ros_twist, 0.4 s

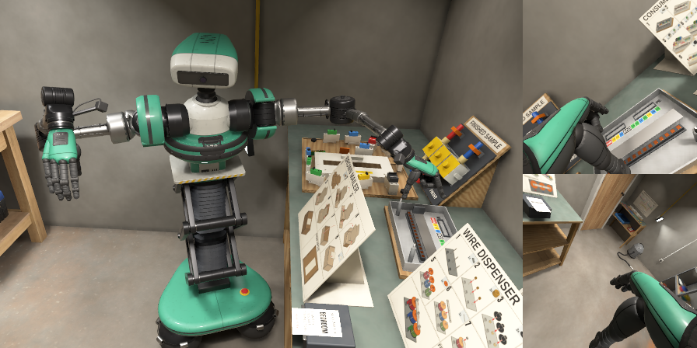R 431 -407 310, 0 0 -100, 100 0 0, 96, tips 15 -12 123, 21 106 124, 4 106 125, -13 107 122, -28 104 102. L 552 595 188, 10 14 -98, -47 -87 -18, 69, tips 15 12 123, 16 -102 125, 7 -43 74, -10 -40 66, -21 -39 60. Base. Camera 1377 -211 826, -83 27 -49, 29 96 3

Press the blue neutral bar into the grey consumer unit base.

right_twist: {linear: {x: 0.000, y: 0.000, z: 0.000}, angular: {x: 0.00, y: 0.00, z: 0.00}}
right_gripper: {position: 0.096}
right_thumb: {thumb_x: 0.000, thumb_y: 0.000, thumb_z: 0.000}
right_index: {index_x: 0.000, index_y: 0.000, index_z: 0.000}
right_middle: {middle_x: 0.000, middle_y: 0.000, middle_z: 0.000}
right_ring: {ring_x: 0.000, ring_y: 0.000, ring_z: 0.000}
right_little: {little_x: 0.000, little_y: 0.000, little_z: 0.000}
left_twist: {linear: {x: -0.152, y: 0.103, z: -0.002}, angular: {x: 0.04, y: 0.34, z: -0.68}}
left_gripper: {position: 0.068}
left_thumb: {thumb_x: 0.000, thumb_y: 0.000, thumb_z: 0.000}
left_index: {index_x: 0.000, index_y: 0.002, index_z: 0.001}
left_middle: {middle_x: 0.000, middle_y: 0.000, middle_z: 0.000}
left_ring: {ring_x: 0.000, ring_y: 0.000, ring_z: 0.000}
left_little: {little_x: 0.000, little_y: 0.000, little_z: 0.000}
cmd_vel: {linear: {x: 0.000, y: 0.000}, angular: {z: 0.000}}
